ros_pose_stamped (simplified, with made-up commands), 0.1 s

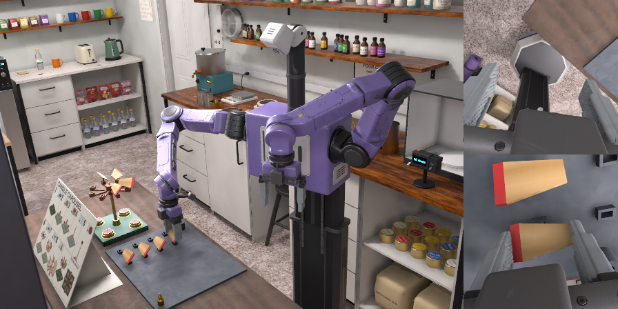R 370 -346 56, 0 0 -100, -28 -96 0, 63. L 424 183 357, 0 0 -100, 25 -97 0, 94. Base. Camera 1396 832 987, -71 -60 -38, -62 78 -7
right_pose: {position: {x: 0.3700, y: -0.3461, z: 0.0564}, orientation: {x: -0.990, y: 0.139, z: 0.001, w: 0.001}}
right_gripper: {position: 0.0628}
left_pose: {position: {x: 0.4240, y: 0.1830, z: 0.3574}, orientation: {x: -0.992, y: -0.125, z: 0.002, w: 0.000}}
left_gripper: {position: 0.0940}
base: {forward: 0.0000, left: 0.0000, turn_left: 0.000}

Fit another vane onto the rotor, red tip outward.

right_pose: {position: {x: 0.3710, y: -0.3483, z: 0.0952}, orientation: {x: -0.989, y: 0.148, z: 0.001, w: 0.002}}
right_gripper: {position: 0.0518}
left_pose: {position: {x: 0.4236, y: 0.1831, z: 0.3576}, orientation: {x: -0.992, y: -0.125, z: 0.002, w: 0.000}}
